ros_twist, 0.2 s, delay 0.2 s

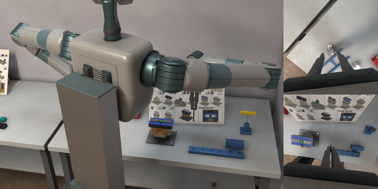R 458 -134 1059, 0 -1 -100, 40 -92 1, 7. L 230 437 914, 0 0 -100, 98 -21 0, 52. Base. Camera -837 -801 2019, 68 52 -52, 59 -81 -4

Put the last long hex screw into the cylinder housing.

right_twist: {linear: {x: -0.072, y: 0.221, z: 0.050}, angular: {x: 0.00, y: 0.00, z: 0.00}}
right_gripper: {position: 0.000}
left_twist: {linear: {x: 0.000, y: 0.000, z: 0.000}, angular: {x: 0.00, y: 0.00, z: 0.00}}
left_gripper: {position: 0.052}
cmd_vel: {linear: {x: 0.000, y: 0.000}, angular: {z: 0.00}}
